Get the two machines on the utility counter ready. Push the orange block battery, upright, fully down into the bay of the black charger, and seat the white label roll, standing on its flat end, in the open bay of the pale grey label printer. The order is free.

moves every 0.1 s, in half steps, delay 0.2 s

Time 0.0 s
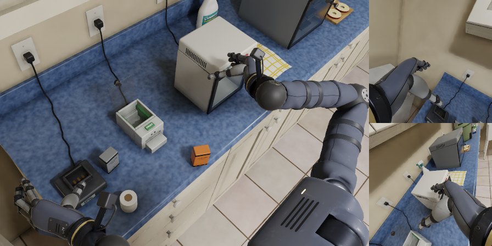C555 R547675423426549546556508582096t515488623i521606624m504606625r487607622l472604602e640677400 L449674324475550583596525514096t515512623i521394624m504394625r487393622l472396602e445696230

hold
Rm500498500
Ri498500500m500481499r500489501l500498501
Ri496500500m500456485r500458494l502476507
Ri495500500m502445462r502437467l506446496
Rm502460457r503451448l507440468
Ri498500500m502484470l505463455
Rl501490466
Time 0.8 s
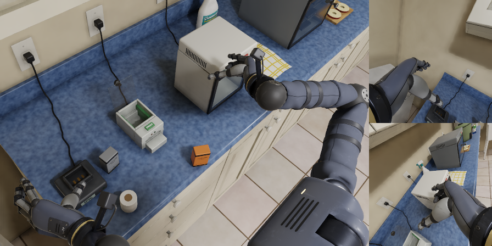C555 R547675423426549546556508582073t515488623i516604624m505547590r489542589l477549596e640677400 L449674324475550583596525514096t515512623i521394624m504394625r487393622l472396602e445696230

Rm500499494l500500486
Rt500501500i500499500m500500495r500500495l500501494
R491506490499498497500t500509501i500491501m500500497
R478518474499494493500t500514501i500488501
R463532457498490488500t500508501i500492501
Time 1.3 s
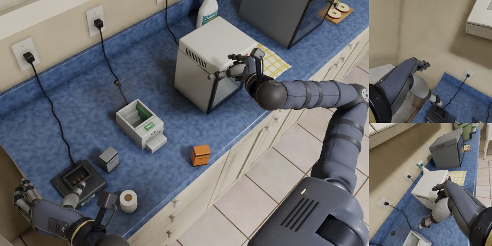C555 R546676422426550545556508583067t515491624i515602625m506544575r490540567l479539560e639676400 L449674324475550583596525514096t515512623i521394624m504394625r487393622l472396602e445696230

R452542442498486484500t500506500i500494500
R443548434497484481500t500504501i500495501m500500499
R440550430496484479500t500512501i500488501m500500497r500501498l500500498e416484520
R441552428496484479500t500504500i500496500m500500499r500501500l500500499e412484516
R442550429497484481500t500508500i500492500m500500499r500500498l500500498e407488510
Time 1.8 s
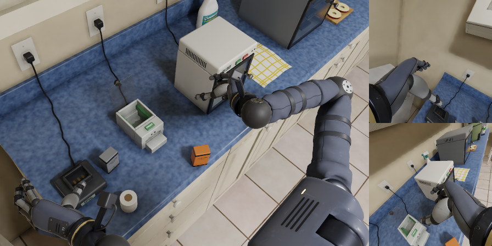C555 R533688406429562534546503589046t515505625i515588626m506544573r490540566l478539559e622674405 L449674324475550583596525514096t515512623i521394624m504394625r487393622l472396602e445696230

R442550431495482481500t500495499i500506499m500500502r500500501l500500501
R440550430495482481500
R440550430498484480500
R440550430498484480500e402488486
R441550428495482481500e410474476
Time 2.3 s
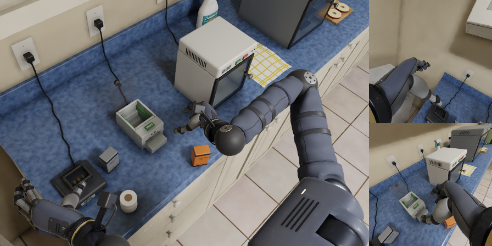C555 R517702387438575522532498595048t515504624i515590625m506544574r490540566l478539559e595673406 L449674324475550583596525514096t515512623i521394624m504394625r487393622l472396602e445696230

R441550428495482481500e411468468
R442550429495484481500e411478464
R442550431497484481500e412496462
R440550430497482481500e414514461
R438550429495482481500e417518455
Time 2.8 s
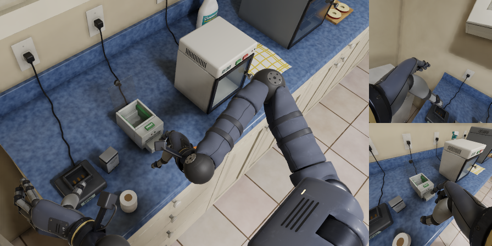C555 R501716367450586510516497599048t515503624i515590625m506544574r490541566l478539560e570668398 L449674324475550583596525514096t515512623i521394624m504394625r487393622l472396602e445696230

R444548432495484481500
R448546436496484483500
R456538448497486486500
R466528460497490490500
R480518475498494495500
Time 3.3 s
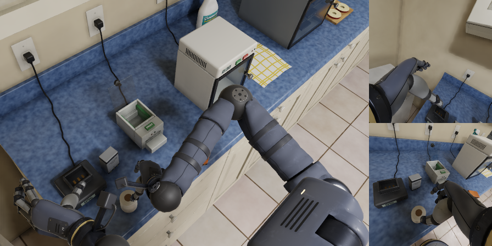C555 R486729349465594501501499600048t515503624i515590625m506544574r490541566l478539560e550674386 L449674324475550583596525514096t515512623i521394624m504394625r487393622l472396602e445696230

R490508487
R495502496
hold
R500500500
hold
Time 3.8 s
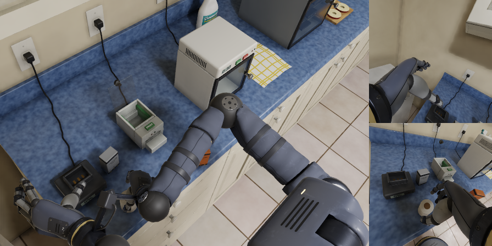C555 R483732345467595499498500600048t515503624i515590625m506544574r490541566l478539560e547676383 L449674324475550583596525514096t515512623i521394624m504394625r487393622l472396602e445696230

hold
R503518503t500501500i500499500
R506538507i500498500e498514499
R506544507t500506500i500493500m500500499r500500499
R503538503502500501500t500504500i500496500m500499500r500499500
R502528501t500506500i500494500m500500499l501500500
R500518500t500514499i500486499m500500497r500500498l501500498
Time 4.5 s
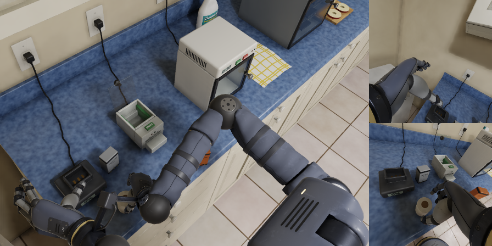C555 R484739346467595499499500600043t515507624i516585625m506544574r490540566l478539560e547680383 L449674324475550583596525514096t515512623i521394624m504394625r487393622l472396602e445696230

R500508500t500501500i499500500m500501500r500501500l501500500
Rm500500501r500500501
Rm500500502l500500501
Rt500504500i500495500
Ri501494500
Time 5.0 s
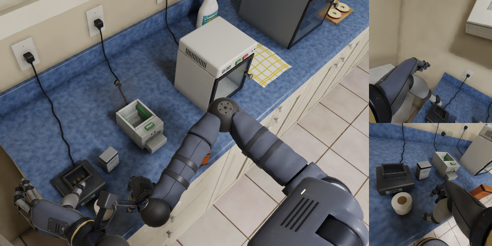C555 R484743346467594500499500600037t515511624i515583625m506544574r490540566l479539559e546681383 L449674324475550583596525514096t515512623i521394624m504394625r487393622l472396602e445696230

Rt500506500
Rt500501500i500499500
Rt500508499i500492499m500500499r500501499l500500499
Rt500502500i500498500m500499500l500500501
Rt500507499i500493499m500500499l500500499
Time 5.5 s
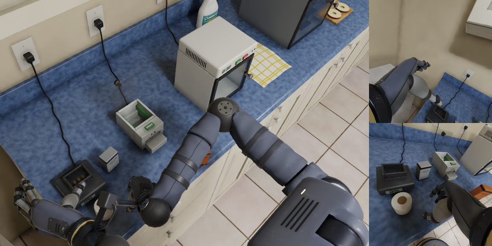C555 R484743346467594500499500600027t515517624i515576625m506544574r490540566l479539559e546681383 L449674324475550583596525514096t515512623i521394624m504394625r487393622l472396602e445696230

Rt500498501i500502501m500500501r500500501l500500501
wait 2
R493484497t500496500i500504500
R479466494t500488500i500512500l500500499
R460458486t500486500i500514500
R447458481498498499500
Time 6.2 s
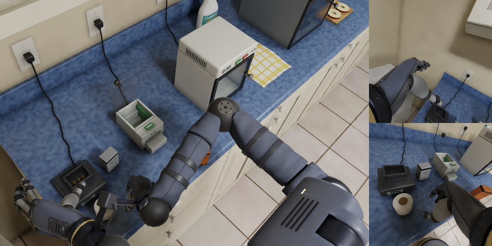C555 R482739346467594500499500600032t515514625i515580626m506543574r490540566l479539560e546679382 L449674324475550583596525514096t515512623i521394624m504394625r487393622l472396602e445696230

R444470479e472502467
R447482481e472514467
R458492485e478514474
R471496491e483504478
R485500494
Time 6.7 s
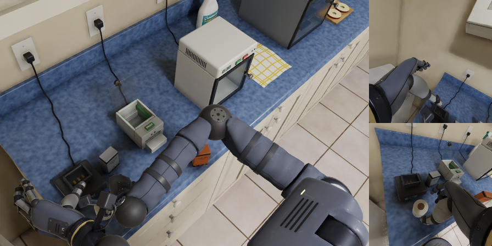C555 R468732341468595499498500600048t515504625i515590626m506543575r490540566l478539559e539680374 L448674324475550583596525514096t515512623i521394624m504394625r487393622l472396602e445696230

R494500498
hold
R500500500
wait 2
R500518500500498500500t500501500i500499500r500500499
R500536500t500507500i500492500m500500498r500500498l501500499e499532502
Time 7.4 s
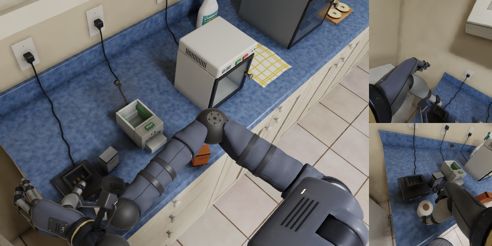C555 R466732340468595499498500600048t515503625i515590626m506543575r490540566l478539559e538680372 L449674324475550583596525514096t515512623i521394624m504394625r487393622l472396602e445696230

R500542500t500501500i500499500m500500499r499500500l501500500e499538502
R500538500t500512500i500489500m500500498r500500499l500500499e500540500 Le500500500
R501526498t500501500i500499500m500500501r500500501l500500501e500532500
R503518499t500506500i500493500m500500501r500500499l500501500e502530501
R500508500502498501500t500497500i500503500r500500501l500500501
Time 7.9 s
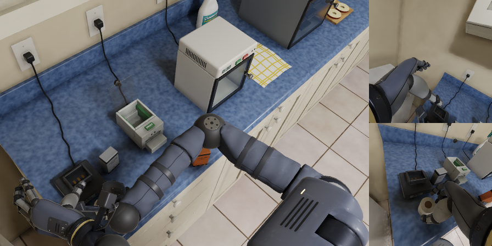C555 R466741340468595498497501600036t515511625i515582626m506543573r490540565l479539559e537689372 L449674324475550583596525514096t515512623i521394624m504394625r487393622l472396602e445697230

R500502500
R503500499500500500500
Rt500503499i500496499
R500500500t500505500i500497500
Ri500496500
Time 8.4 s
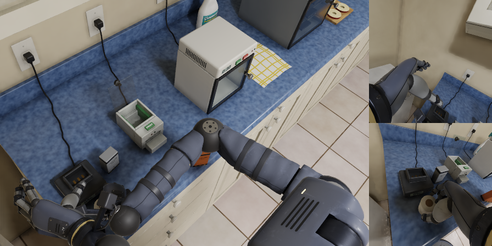C555 R466743340468595499496500600038t515510625i515582626m506543574r490540566l478539560e538691373 L449674324475550583596525514096t515512623i521394624m504394625r487393622l472396602e445696230

Rt500504500i500495500
Rt500503500
Rt500499500i500499500
Rt501512498i501487498m500500499r500500499l500500499
Rt502526494i503475494m500500497r500500497l501500497
Rt502532492i503469492
Rt502526494i503474493m500500497r500500497l501501497
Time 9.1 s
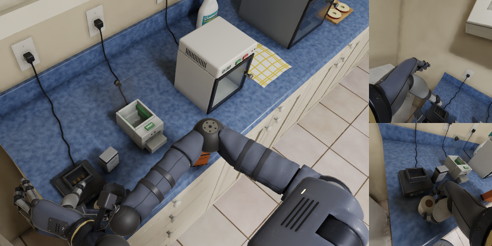C555 R466743340468595499496500600030t515516624i515577625m506543573r490540566l478539559e538691372 L449674324475550583596525514096t515512623i521394624m504394625r487393622l472396602e445696230

Rt502524495i503475494m500500497r500500497l501501497
Rt501520496i503479496m500500497r500500497
Rt501517497i502483497m500500497r500500497l500500498
R500494500t501513498i501486498m500500497r500500497l500500498
R500476500t500511498i500488498m500500497l500500498
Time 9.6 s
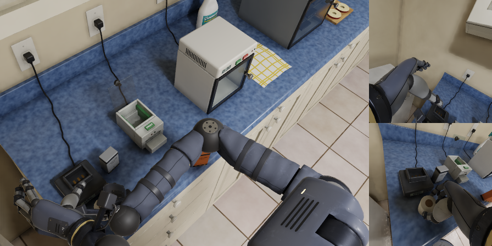C555 R466743340468595499496500600029t515516624i516577625m506544568r490540561l479540554e538691372 L449674324475550583596525514096t515512623i521394624m504394625r487393622l472396602e445696230

R502454501m500500497r500501498l500501498
R503428503
R503412510t501513498m500501498r499501498e508434507
R507412531t501514498i502486498r499501499l500501499e520418519
R510422554t501515498e535424531
